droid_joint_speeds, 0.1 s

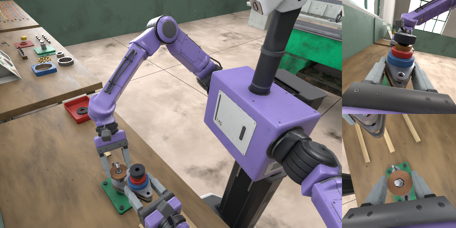R joints 139 10 24 93 31 -54 102, 525 -31 132, -4 57 -82, 100 7 0, 57. L joints 106 70 58 119 38 -36 63, 489 93 198, 28 -96 0, -96 -28 0, 58. Torso joints 745. Base. Camera 566 435 718, -33 -71 -62, -92 39 4

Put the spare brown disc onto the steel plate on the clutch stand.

[-0.09, 0.00, -0.01, 0.01, -0.02, 0.10, -0.10, 0.49, 0.00, 0.00, 0.00, 0.00, 0.00, 0.00, 0.00, 0.49, 0.000, 0.000, 0.000, 0.00]
